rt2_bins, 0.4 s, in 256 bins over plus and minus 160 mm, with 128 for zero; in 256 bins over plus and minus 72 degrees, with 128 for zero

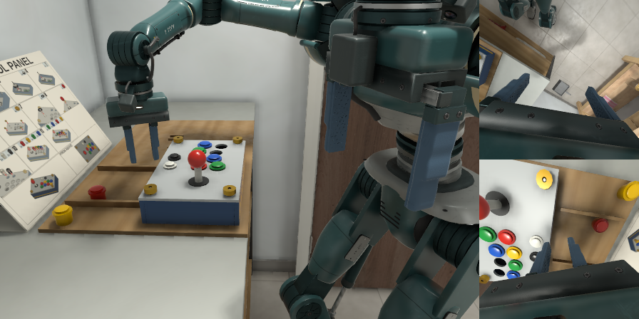R 512 -170 99, -1 0 -100, 100 0 -1, 34. L 335 289 256, 0 0 -100, 0 100 0, 110. Base. Camera 546 537 401, -29 -86 -42, -95 32 -1

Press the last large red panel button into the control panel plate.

0 195 126 112 128 129 98 177 128 128 128 128 128 128 0 128 128 128
